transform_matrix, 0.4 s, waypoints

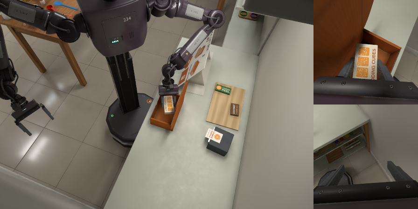R 301 -519 1065, 57 22 -79, 30 -95 -5, 110. L 380 141 912, 51 -20 -84, -36 -93 0, 55. Base. Camera 949 -187 1996, -47 21 -86, 42 91 -1
right matrix: 0.764 0.305 0.569 0.301 0.214 -0.951 0.223 -0.519 0.609 -0.049 -0.791 1.065; gripper: 0.110
left matrix: 0.783 -0.356 0.510 0.380 -0.298 -0.934 -0.195 0.141 0.546 0.001 -0.837 0.912; gripper: 0.055
base: 0.000 0.000 0.000

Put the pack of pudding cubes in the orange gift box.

right matrix: 0.763 0.305 0.570 0.301 0.214 -0.951 0.222 -0.519 0.610 -0.047 -0.791 1.065
left matrix: 0.786 -0.348 0.511 0.383 -0.291 -0.938 -0.190 0.147 0.545 0.000 -0.838 0.876; gripper: 0.050
